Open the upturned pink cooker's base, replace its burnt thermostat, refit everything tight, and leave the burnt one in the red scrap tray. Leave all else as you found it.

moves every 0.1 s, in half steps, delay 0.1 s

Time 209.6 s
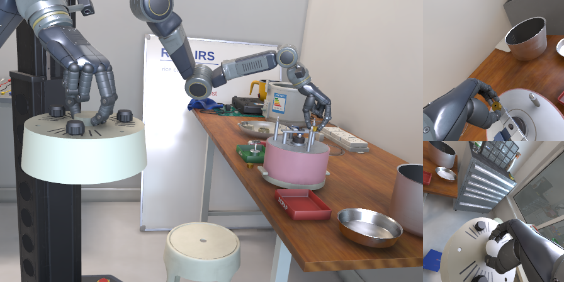C517 R453546406500600500589500454032t514523624i524569625m506571625r490543556l478542551e379553419 L589576553500600500400500495014t514468624i524438625m506439625r490459557l479459551e494553580

L500498498502418500500
L498498498502442500500t503488496r500499499
L498498500500470500500
hold
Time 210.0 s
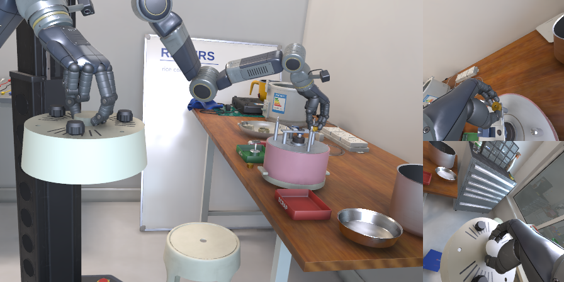C517 R453546406500600500589500455032t514523624i524569625m506571625r490543556l478542551e379553419 L589576553501600500417501444014t514468624i524438625m506439625r490458556l478458551e499553572

Lt503491498i498505498m500504499
Lm500503499
L498498500500502502500t502495499i499503499m500502499
L500498500500506502500t500499500i501501500m500501500e503494508
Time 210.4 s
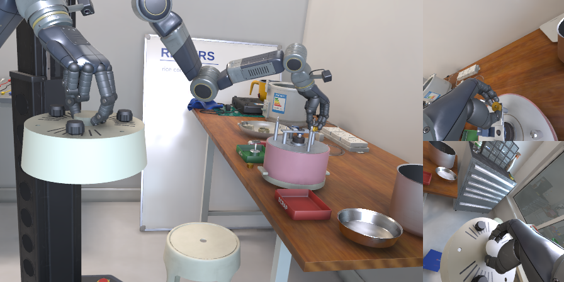C517 R453546406500600500589500454032t514523624i524569625m506571625r490543556l478542551e379553419 L589576553501600500418500443015t514469624i523438625m506439625r490457556l478458551e500553571

L500498500500514500500t500501500i501499500m500499500e498496512
L498496500500528500500t500502500i500498500m500497500
L498494500500550500500i500498500
L498490500500580500500
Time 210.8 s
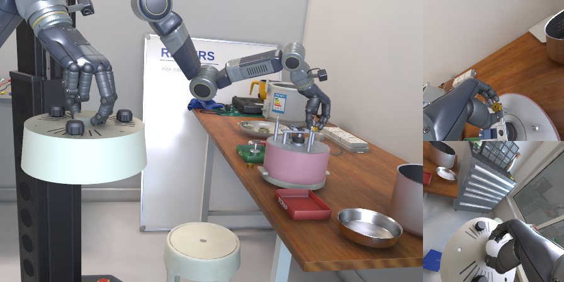C517 R453546406500600500589500454032t514523624i524569625m506571625r490543556l478542551e378553419 L589575553500600500409500458019t514471624i524436625m506437625r490457556l478458551e499552573

L496490503500600500500
L496492503500608500500t500499500e493482548
L498496502498610500500t501500500i500499500m500499500r500500503l500500503e511468545
L500498502498610500500r500501504l500501503
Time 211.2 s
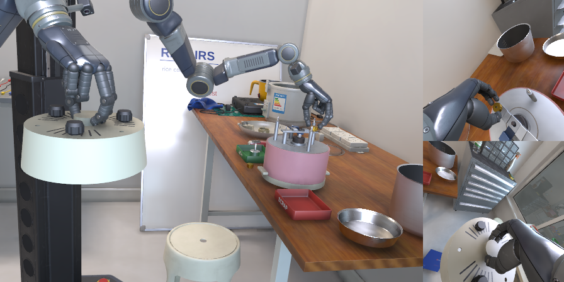C517 R453546406500600500589500454032t514523624i524569625m506571625r490543556l478542551e378553419 L589574553499600501405499530020t514471624i524436625m506436625r490457556l478458551e495551581

L500498502498610500500i499499500r500502507l501502506
L498498500498610500500l500501503
L498500502498602498500r500499503l500500503
L498506500498584498500r500500502l500500502
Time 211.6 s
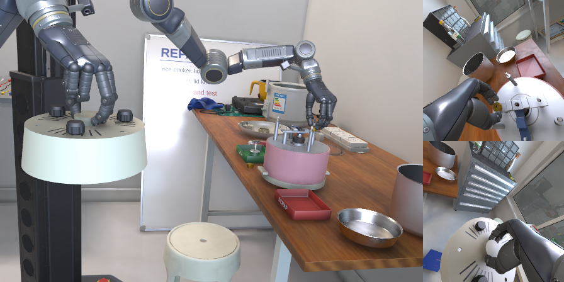C517 R453546406500600500589500454032t514523624i524569625m506571625r490543556l478542551e379553419 L589574553499600501457499590021t515471624i524435626m506435625r490459563l478460557e505540586

L498508498500558498500r500500502
L496504501500528498500
Lr500501501l501500501
Rt504527491
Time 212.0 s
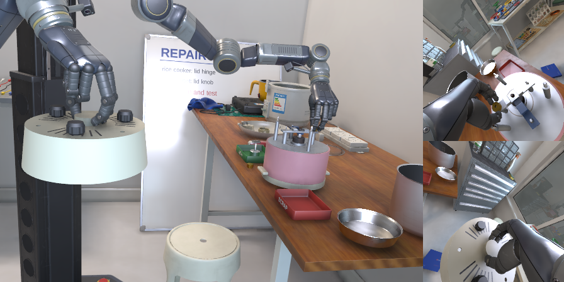C517 R453546406500600500589500454032t514523624i524569625m506571625r490543556l478542551e379553419 L589576553500600500491500600022t515471624i523435626m506435625r490459565l478460558e514530582

Ll500501501
Lt500497500i500503500m500502500l500501501
Lt500495499i500503499m500502499l500501500
Lt500499500i500502500m500502500
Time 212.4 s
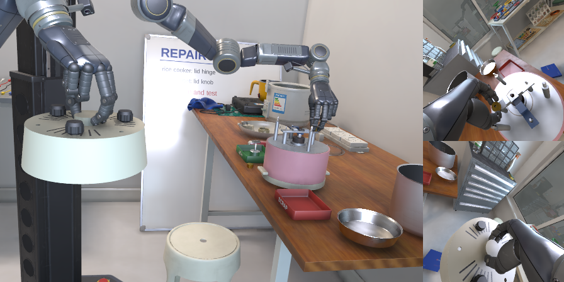C517 R453546406500600500589500454032t515524624i524570625m506571625r490543556l478542551e379553419 L589576553500600500491500600020t515471624i523435626m506436625r490460566l478461560e514530582

Lt500498500i500501500
Lt500493498i500504499m500503499r500499499l500499499
Lt501487496i499506498m500506497r500500497l501500497
L498500500500492500500t501486496i499506498m500506497l501499497
L498500500500470500500i499506498m500507497r500500497
L496498501502444500500m500506498r500500497l501499498e455546525
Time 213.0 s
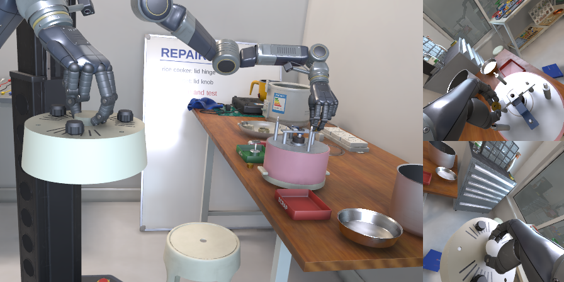C517 R453546406500600500589500454032t515524624i524570625m506571625r490543556l478542551e379553419 L589576553500600500486500599015t515468624i524438625m506438625r490460563l479461557e514531582

L496498501502416500500r500500497l500500498
L496500501500398500500r500500497l500500498
L498500500498394500500
L498498500498396500500r500499497l500499498
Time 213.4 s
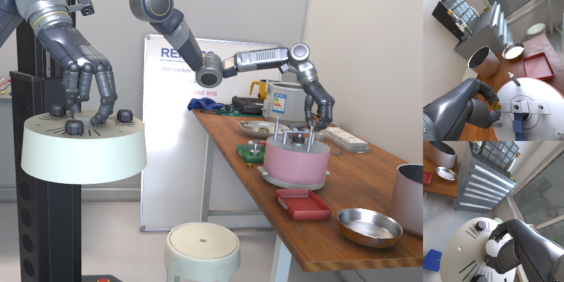C517 R453546406500600500589500454032t515524624i524570625m506571625r490543556l478542551e379553419 L589576553500600501429499570015t515467624i524438625m506437625r490460560l479460554e501544586

L498500498500396500500e470536478
L498500498502394500500
Rt502527492 L498498500502392500500t503488496r499499499l500499498
L500498500500396500500
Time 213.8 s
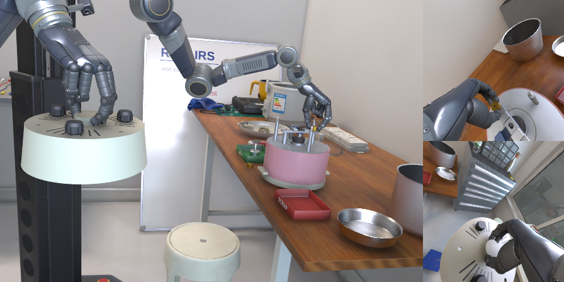C517 R453546406500600500589500454032t515524624i524570625m506571625r490543556l478542551e379553419 L588576553500600500400500499015t514467624i524438625m506437625r490459557l478459552e494552581

L500498500500412498500
L498498500502436500500r500498499e532486473
L498498500502466500500
L498498502500488500500
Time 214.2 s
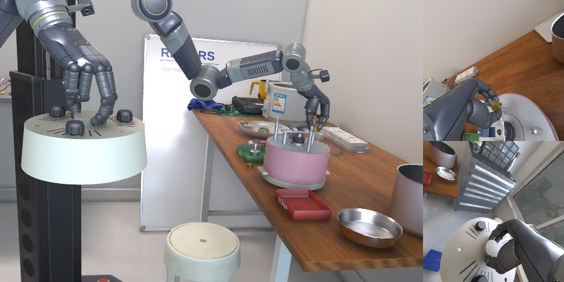C517 R453546406500600500589500455032t514523624i524569625m506571625r490543556l478542551e379553419 L589576553500600500416500445015t515467624i524438625m506437625r490457556l478458551e499552573

L498498502
hold
Lt502491497i499504499m500505498
L500498502500504500500t500497500i500501500m500501500
L500498502500512500500t500501500i500499500m500499500
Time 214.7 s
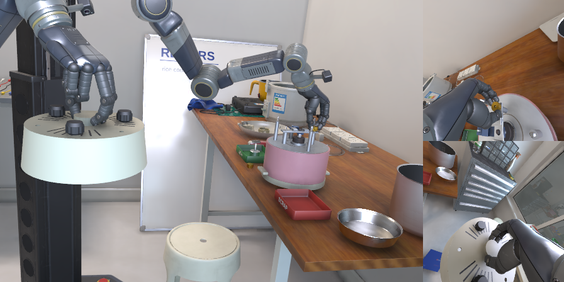C517 R453546406500600500589500454032t514523624i524569625m506571625r490543556l478542551e378553419 L589576553500600500418500443015t515468624i524438625m506437625r490457556l478458551e500552572

L498496502500526500500t500501500i500498500m500498500
L498494502500546500500
L498492502500574502500
L498490502500598502500e479494546
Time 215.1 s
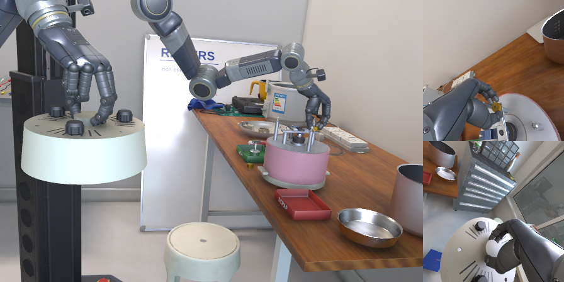C517 R453546406500600500589500454032t514523624i524569625m506571625r490543556l478542551e378553419 L589575553500600500408500461020t515471624i524437625m506436625r490457556l478458551e498552575

L498492502498608500500e490482550
L498496502498610500500r500501502l500501501
L498498500498610500500t500501500i500499500r500503503l500501503
L498498500498610498500r500503505l501502506
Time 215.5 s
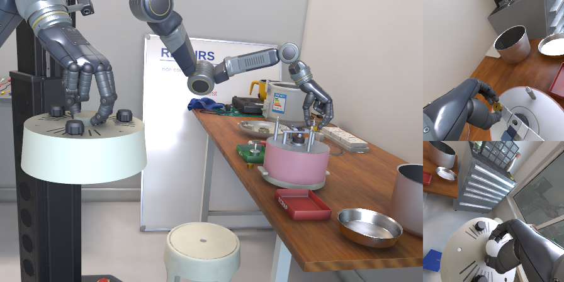C517 R453546406500600500589500454032t514523624i524569625m506571625r490543556l478542551e379553419 L589574553499600501407499536019t515470624i524436625m506435625r490457556l478459551e496549584

L498498500498610498500r500501506
L498498500498606500500t500501500l500500503
L498504500498588500500m500499500r500499503l500500502
L498508498498564498500r500500502l500500502
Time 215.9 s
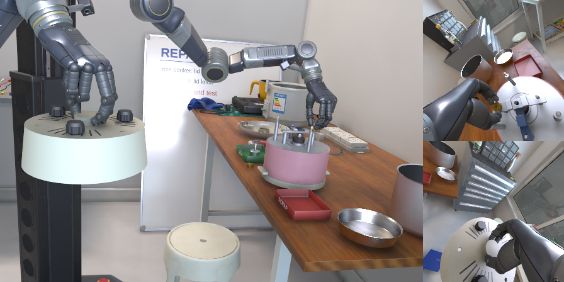C517 R453546406500600500589500454032t514523624i524569625m506571625r490543556l478542551e379553419 L589575553499600501462499593021t515471624i524435625m506435625r490460563l478461557e508537586

L498506500500532498500r500500502
L498500500500510500500l500500501
Ll501500501
hold
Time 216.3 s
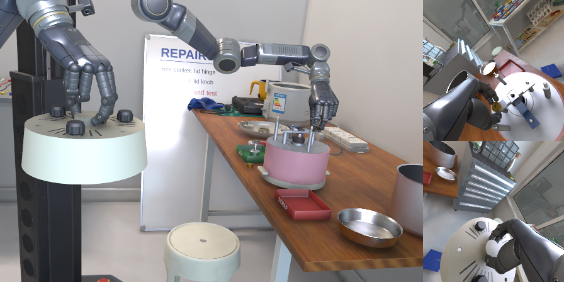C517 R453546406500600500589500455032t514523624i524569625m506571625r490543556l478542551e378553419 L589576553500600500490500600021t515471624i524435625m506434625r490459565l478461559e515529582

Lt500496500i500503500m500505500
hold
Lt500496500i500503500
Li499500500m500500499
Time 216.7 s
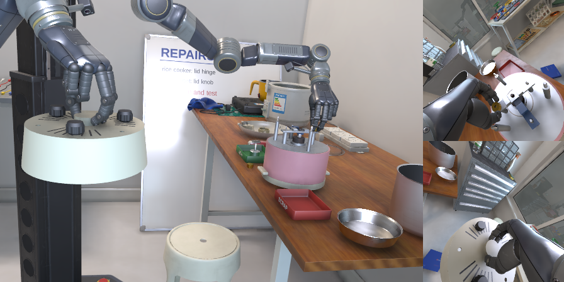C517 R453546406500600500589500454032t514523624i524569625m506571625r490543556l478542551e378553419 L589576553500600500491500600017t515470625i524437625m506438625r490459566l479461559e515529581

Lt501492497i499502499m500502498r500500498l500500498
Lt501487495i499505498m500505497r500500497
L496500501500494500500t501487496m500505498l500500497
L496498503502474500500i499506499r500500497
L496498503502450498500r500500497l501499498e456544527
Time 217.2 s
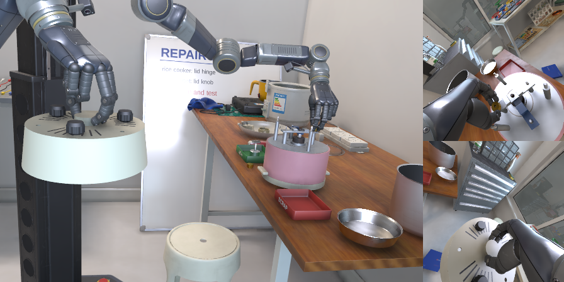C517 R453546406500600500589500454032t514523624i524569625m506571625r490543556l478542551e379553419 L589576553500600500487500599015t514468623i523437625m507438624r490459563l479461557e514530582

L496500503502422498500l501499498
L496500501500402500500t502489497i499507498r500500497l500499498
L496500501498394500500
L496500499500394500500r500499497l500500498
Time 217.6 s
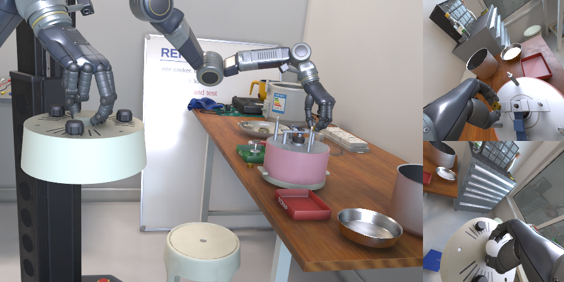C517 R453546406500600500589500454032t514523624i524569625m506571625r490543556l478542551e378553419 L589576553500600501432499573015t514467624i524437625m507438624r490459559l479459554e502542587

L498500498500396500500
L498500498500396500500l500499498e487528472
L498500498500392500500r499499499
L498498498502392500500
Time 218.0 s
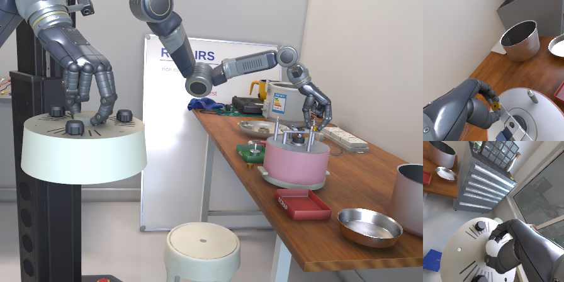C517 R453546406500600500589500454032t514523624i524569625m506571625r490543556l478542551e379553419 L589576553500600500400500503015t514468624i524437625m507438624r490458557l478459552e494552582

L498498500502408500500
L498498500502430500500t503489497r500499499e534486468
L498498500500460500500
hold
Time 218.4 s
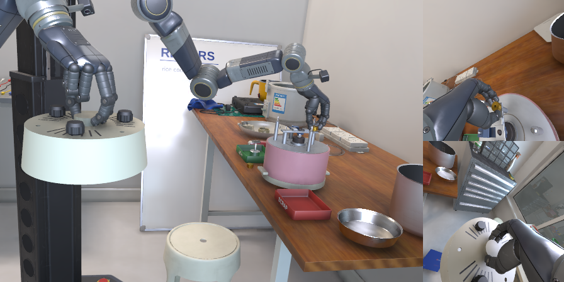C517 R453546406500600500589500455032t514523624i524569625m506571625r490543556l478542551e379553419 L589576553501600500416501445015t514468624i524437625m507438624r490457556l478458551e499552574

hold
hold
L500498500500504502500t502490497i499505498m499504499
L500498502500510500500t501496499i500502499m500501499
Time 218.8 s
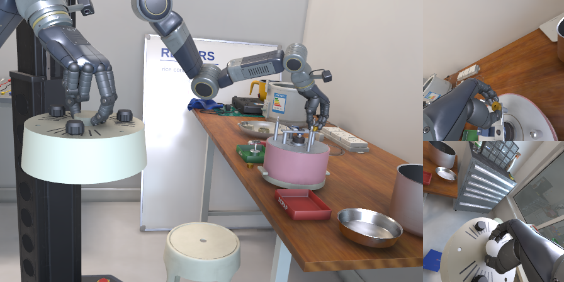C517 R453546406500600500589500454032t514523624i524569625m506571625r490543556l478542551e378553419 L589576553500600500417500444015t515468624i524437625m507438624r490457556l478458551e500551573

L498496502500524500500t500501500i500499500m500499500
L498494500500542500500t500501500i500498500m501497500
L498490500500572500500m500498500
L498490502500596500500i500499500e477494548
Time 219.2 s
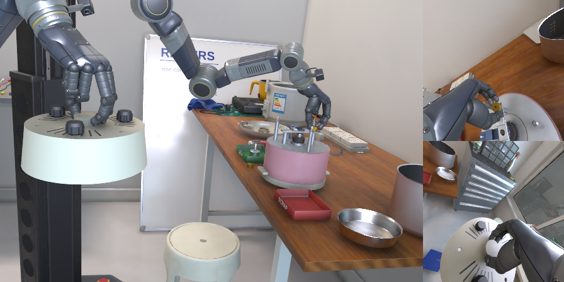C517 R453546406500600500589500454032t514523624i524569625m506571625r490543556l478542551e378553419 L589575553500600500409500459018t515470624i524436625m506437624r490457556l478458551e498552575

L498492502500604500500
L498496502500606500500
L498498502498606500500t500501500r500501502l500501501
L498498502498604500500r500500504l501502503
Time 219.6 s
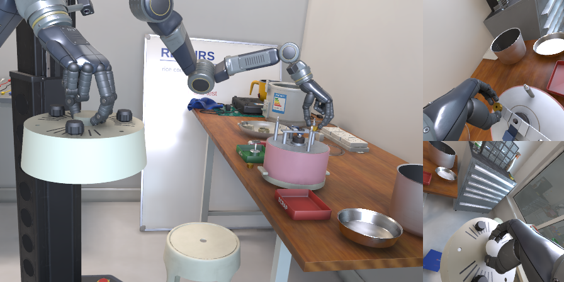C517 R453546406500600500589500454032t514523624i524569625m506571625r490543556l478542551e378553419 L589574553500600501409499542019t515470624i524435625m506436624r490457556l478458551e495549585

L498498502498606500500m500499500r500501504l501503504
L498498500498608500500t500501500m500499501r500502506l501501505
L498502500498592500500
L498508498500572500500l500500503
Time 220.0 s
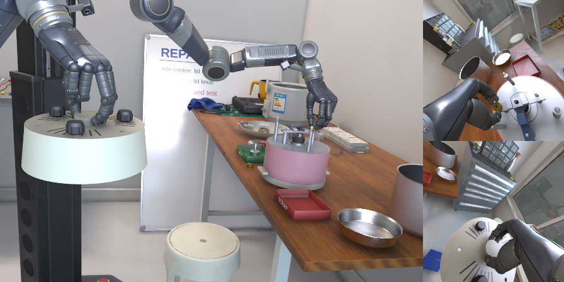C517 R453546406500600500589500454032t514523624i524569625m506571625r490543556l478542551e379553419 L589574553500600500465500594021t514471624i524435625m506435625r490459562l479461556e506537587

L498508498500542498500r500500502
L496502501500516498500r500500502l500500502
hold
hold
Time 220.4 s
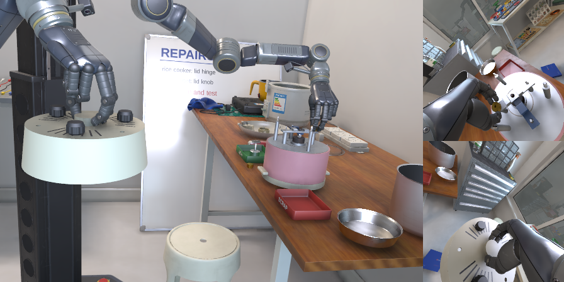C517 R453546406500600500589500455032t514523624i524569625m506571625r490543556l478542551e379553419 L589576553501600500491500600022t514472624i524435625m506435625r490460565l478461559e514530582

Lt501498500i500501500m500503500
Lt501496500i500504500m500505500
hold
Lt500499500i500499500m500501499
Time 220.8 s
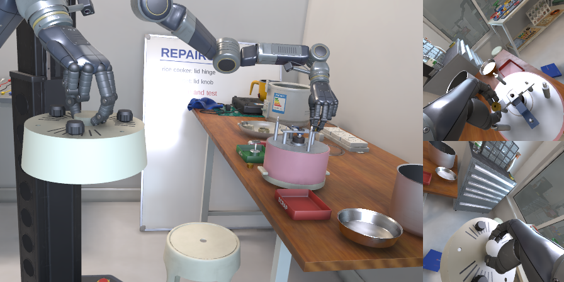C517 R453546406500600500589500454032t514523624i524569625m506571625r490543556l478542551e378553419 L589576553501600500491500600018t515470624i524437625m506437626r490460566l478461560e514530582

Lt500494498i500501499m500503498r500500499l501500499
Lt501489497i499504499m500505498r500500497l501500497
L498498500500498500500t501487496i499505498m499507497
L498498500500482500500r500500497l501500497
L496500503500458500500t501487496i499505498m499507497r500500497e467534523
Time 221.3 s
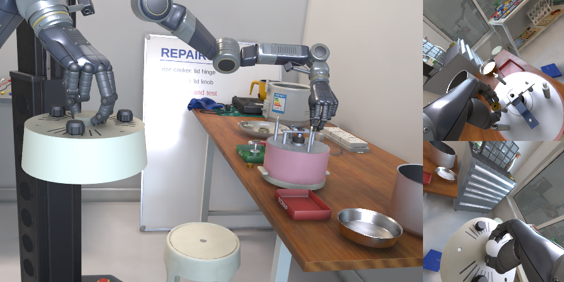C517 R453546406500600500589500454032t514523624i524569625m506571625r490543556l478542551e378553419 L589576553500600501488499599016t515469624i523438625m506438625r490460563l479461557e514530582

L496500503500428500500i499505499l500500498
L496498501500406500500t501488497r500500497l500500498
L496498501500396500500
L498498500500394500500r500499497l500499498
